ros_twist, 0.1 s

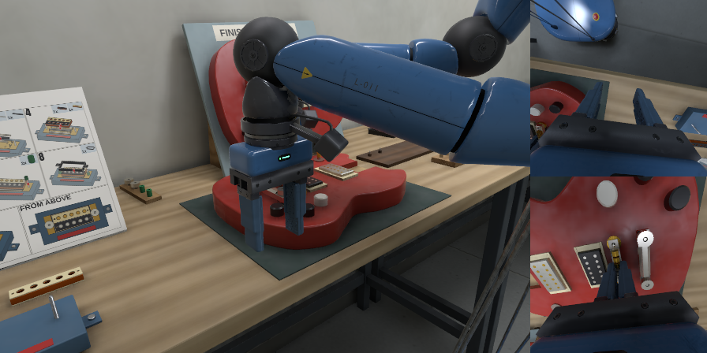R 489 92 75, 0 0 -100, 17 99 0, 9. L 319 309 100, 0 0 -100, 17 99 0, 55. Base. Camera 13 624 340, 67 -66 -35, -71 -70 -5

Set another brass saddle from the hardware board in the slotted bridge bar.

right_twist: {linear: {x: 0.000, y: 0.000, z: 0.005}, angular: {x: 0.00, y: 0.00, z: 0.00}}
right_gripper: {position: 0.024}
left_twist: {linear: {x: 0.000, y: 0.000, z: 0.000}, angular: {x: 0.00, y: 0.00, z: 0.00}}
left_gripper: {position: 0.055}
cmd_vel: {linear: {x: 0.000, y: 0.000}, angular: {z: 0.00}}
